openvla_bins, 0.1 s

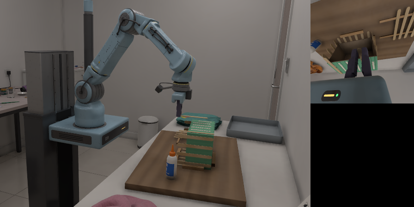R 94 36 1112, -5 97 22, 23 -20 95, 10. Base. Camera 451, 4 -98 -22

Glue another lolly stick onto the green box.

129 131 114 128 128 128 1 128 128 128
